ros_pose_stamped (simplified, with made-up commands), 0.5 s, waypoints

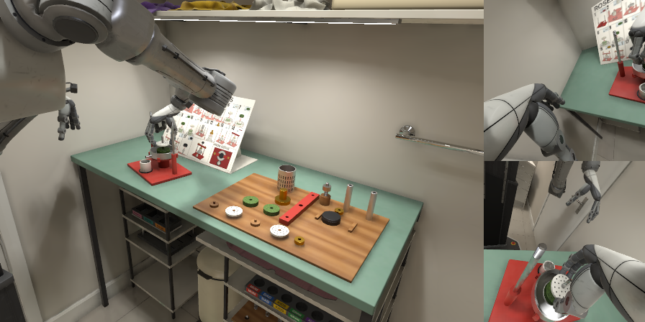R 592 29 963, -1 0 -100, -56 83 1, 43, tips 14 20 134, 26 79 135, 7 80 135, -11 47 61. L 370 237 1032, 0 0 -100, -82 -57 0, 104, tips 9 10 133, 25 -112 135, 6 -113 135, -11 -113 131. Base. Camera -316 -718 1370, 84 38 -38, 43 -90 3
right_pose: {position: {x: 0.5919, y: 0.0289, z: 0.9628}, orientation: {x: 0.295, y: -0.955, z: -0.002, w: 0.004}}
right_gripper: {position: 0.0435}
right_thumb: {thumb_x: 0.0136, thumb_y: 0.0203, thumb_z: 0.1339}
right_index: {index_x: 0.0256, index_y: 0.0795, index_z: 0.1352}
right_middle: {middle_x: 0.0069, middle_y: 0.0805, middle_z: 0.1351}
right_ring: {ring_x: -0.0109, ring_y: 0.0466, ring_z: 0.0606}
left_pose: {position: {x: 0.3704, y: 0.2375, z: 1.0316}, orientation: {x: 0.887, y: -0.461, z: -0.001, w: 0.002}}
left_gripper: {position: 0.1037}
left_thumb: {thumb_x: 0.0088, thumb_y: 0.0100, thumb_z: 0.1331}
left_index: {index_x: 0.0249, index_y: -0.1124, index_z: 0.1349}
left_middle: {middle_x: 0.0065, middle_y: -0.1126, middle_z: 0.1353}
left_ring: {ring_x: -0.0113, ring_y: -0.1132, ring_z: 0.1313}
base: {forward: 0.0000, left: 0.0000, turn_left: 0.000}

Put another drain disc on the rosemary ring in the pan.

right_pose: {position: {x: 0.5920, y: 0.0286, z: 0.9451}, orientation: {x: 0.295, y: -0.956, z: 0.001, w: 0.000}}
right_gripper: {position: 0.0421}
right_thumb: {thumb_x: 0.0136, thumb_y: 0.0193, thumb_z: 0.1339}
right_index: {index_x: 0.0256, index_y: 0.0795, index_z: 0.1353}
right_ring: {ring_x: -0.0109, ring_y: 0.0467, ring_z: 0.0606}
left_pose: {position: {x: 0.3705, y: 0.2375, z: 1.0315}, orientation: {x: 0.887, y: -0.461, z: 0.000, w: 0.002}}
base: {forward: 0.0000, left: 0.0002, turn_left: 0.000}
